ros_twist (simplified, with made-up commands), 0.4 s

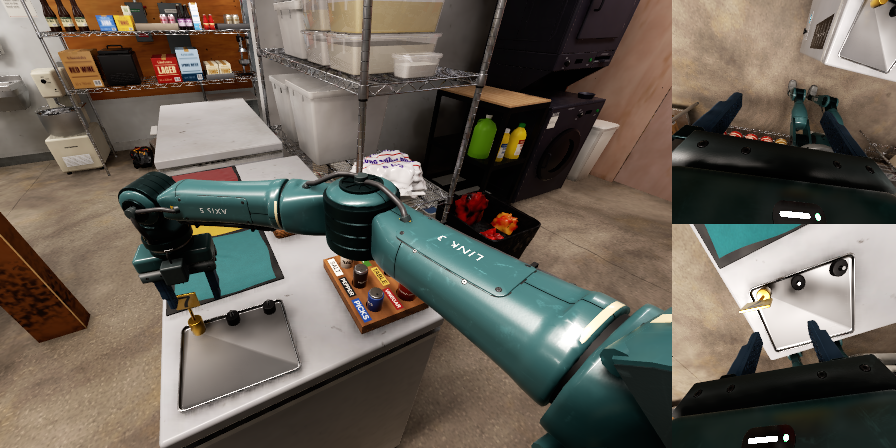R 540 58 990, 0 -1 -100, -12 -99 1, 64. L 333 311 1184, 0 -1 -100, 1 -100 1, 110. Base. Head -24 36. Camera 110 -35 1407, 74 -33 -58, -41 -91 0

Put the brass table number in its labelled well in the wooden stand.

right_twist: {linear: {x: 0.002, y: 0.010, z: 0.000}, angular: {x: 0.01, y: 0.00, z: -0.02}}
right_gripper: {position: 0.064}
left_twist: {linear: {x: 0.000, y: 0.000, z: 0.000}, angular: {x: 0.00, y: 0.00, z: 0.00}}
left_gripper: {position: 0.110}
cmd_vel: {linear: {x: 0.000, y: 0.000}, angular: {z: 0.000}}
head: {pan: 0.00, tilt: 0.00}
